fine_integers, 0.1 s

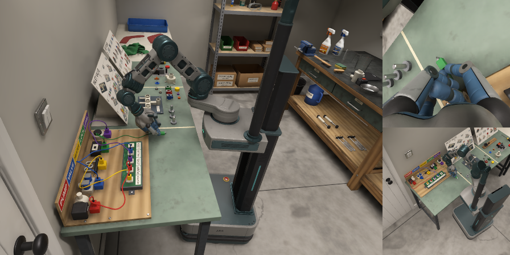R 413 78 35, -55 -14 -83, 80 20 -56, 0, tips 0 21 128, 9 0 157, 0 -19 96, -9 0 158. Base. Camera 292 1101 834, -4 -80 -59, -100 -1 8
41276,7797,3540,-16555,-21320,6583,0,0,2133,12820,870,0,15744,0,-1875,9556,-905,0,15754,0,0,0

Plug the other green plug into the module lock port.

41264,7795,4252,-16545,-21304,6608,7,0,2786,12153,-1014,0,14552,0,-2376,9765,964,0,14563,-1,1,-1
